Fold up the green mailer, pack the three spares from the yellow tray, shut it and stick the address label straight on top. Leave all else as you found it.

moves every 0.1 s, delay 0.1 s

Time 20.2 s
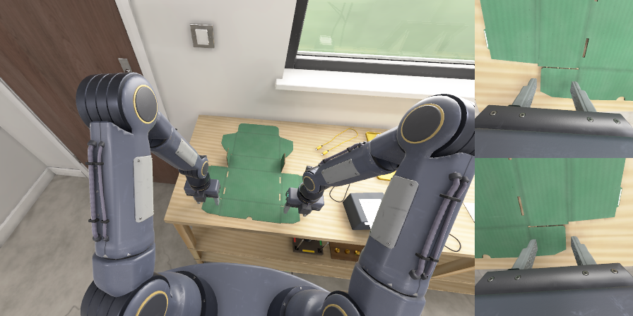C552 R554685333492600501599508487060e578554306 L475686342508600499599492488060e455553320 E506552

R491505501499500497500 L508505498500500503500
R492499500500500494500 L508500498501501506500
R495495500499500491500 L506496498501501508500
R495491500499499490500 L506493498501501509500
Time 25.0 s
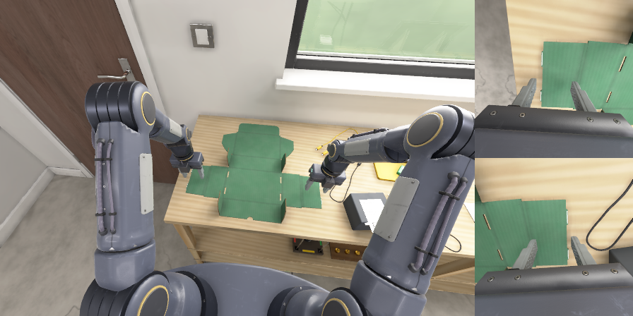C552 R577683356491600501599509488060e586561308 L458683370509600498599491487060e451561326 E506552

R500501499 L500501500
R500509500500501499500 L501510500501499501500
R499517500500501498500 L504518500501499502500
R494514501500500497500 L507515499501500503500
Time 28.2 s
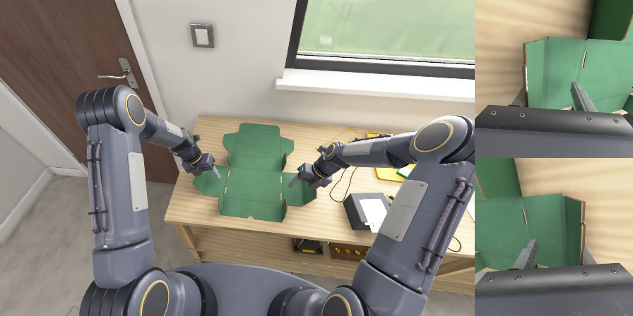C552 R561684358464593503593536488060e593568309 L475685369536593495593464488061e444565328 E506552

R497488500501500502500 L503488499500500498500
R498481500501500507500 L502482499499500493500
R495478499501500510500 L504478499499500490500
R492475501502500511500 L508474498499500488500
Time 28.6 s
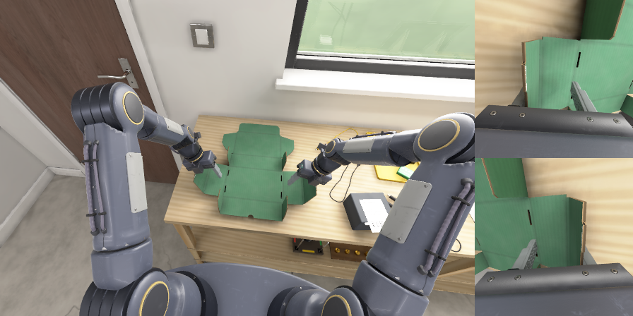C552 R559679358462592504592538488060e592565308 L477680368538592495592462489061e444562326 E506552

R486473501502500512500 L513473497499500488500
R480474502501500510500 L520475496499501491500
R478479502501500507500 L523478496499501493500
R485488501 L515487497
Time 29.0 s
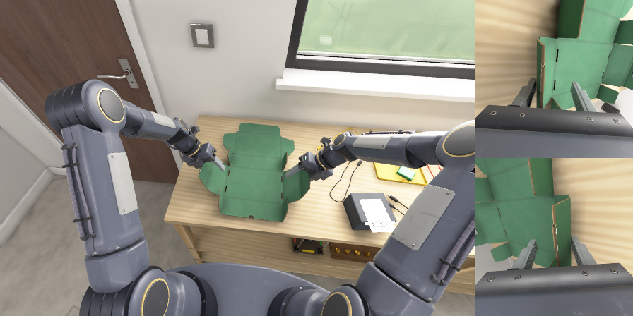C552 R554670359450586506586550489060e598563302 L482671368550587495586450489061e438559323 E506552

R498498499 L501498499
R513511497499500496500 L486511501500500503500
R526520495499500492500 L475520502501500508500e506506507
R530517495499499489500 L469518503501500511500
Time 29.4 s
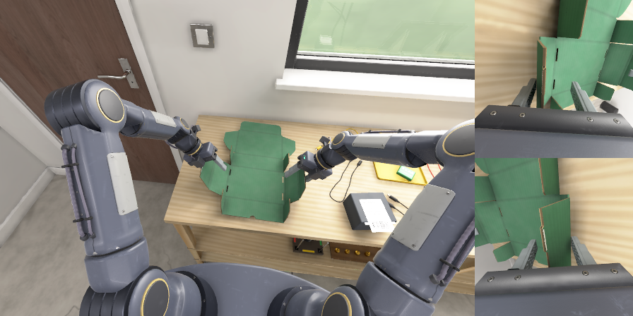C552 R555670359451587505586549489060e597563302 L481671368549587494586450489061e438559323 E506552

R531506495499500488500 L469505503502500513500
R524482497498500487500 L474477502502500514500
R515460499498500487500 L483453498504499514500
R503456507497500487500 L497456482510498513500
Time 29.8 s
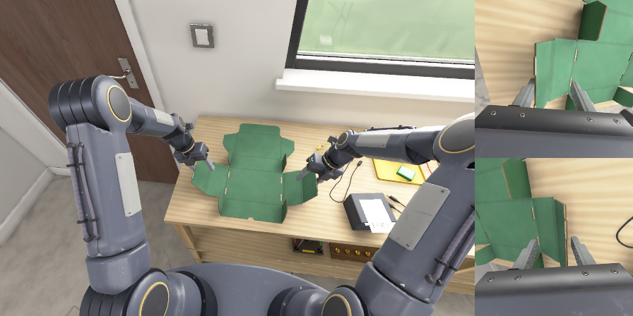C552 R566668358467594503594533488060e594559301 L470668369532595496594467488060e442556320 E506552

R494464517495499486500 L508472465516498512500
R484482528494499487500 L516490454521497510500
R476497535493499488500 L520501450523497508500
R474507535493499489500 L521506451521498507500
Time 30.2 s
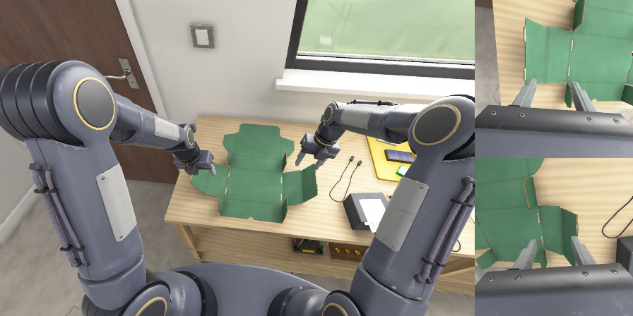C552 R562656367485599496598514487060e580553303 L474658355516596522598486487060e450538301 E506552

R475509534494499491500 L522507453520498506500
R479516529496500493500 L520514458517498505500e568505482
R482530526498500496500 L518530462511499504500e567522508
R486533521499499498500 L513535471506500502500e555530522
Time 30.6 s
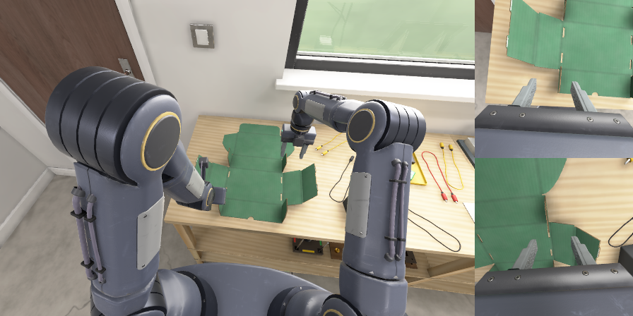C552 R553660379497599488599502487060e565565318 L482662338508589545599497488060e474535289 E506552

R494519511 L507520486502500500500e527519515
R498504501501500500500 Le506505505
hold
hold
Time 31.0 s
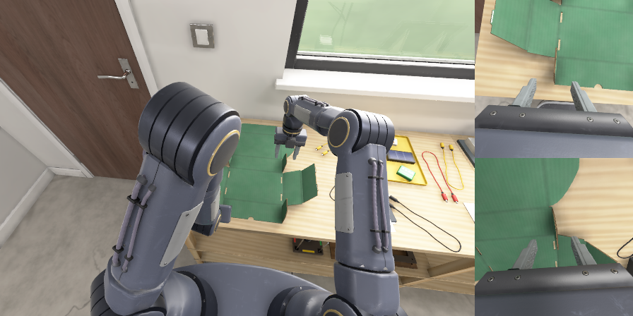C552 R549670385499599487599500488060e561575324 L485671330506587550599500488060e489543294 E506552

hold
hold
R500499500 L500500500
hold
L500500500
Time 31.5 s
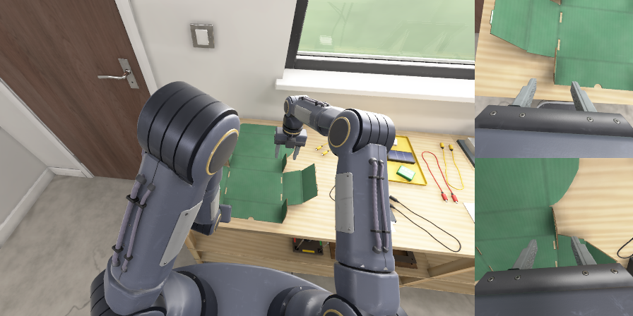C552 R550670385499599487599500488060e561575324 L485671330506587550599500488060e488543294 E506552

R500499499
hold
R500500499500500500460 L500500500500500500460
R501511500500500500460 L501510504500500500460
R501523501500500500460 L502521510500500500460
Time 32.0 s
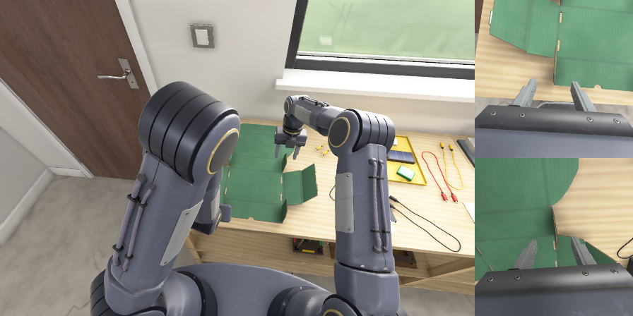C552 R550670385499599487599500488060e561575324 L485672331506587550599500488060e489543295 E506552

R502531502 L503528513
R501530502501500500460 L503527513500500500460
R501518501501501500470 L502517507500501500460
R500506499 L500506502
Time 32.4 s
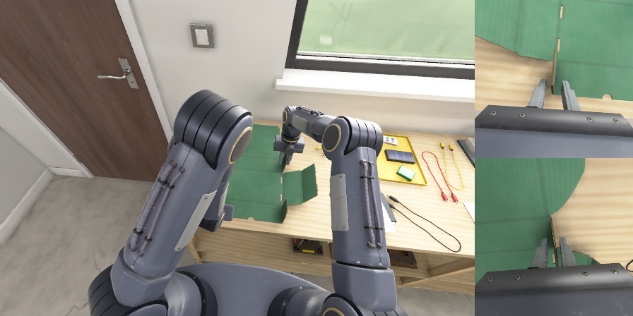C552 R550682386498599487599500488020e561582327 L486683336506587549599500488021e493553306 E506552

hold
hold
R501499499501499500500 L499498500496499501500
R501499499502499499500 L500496501490499502500
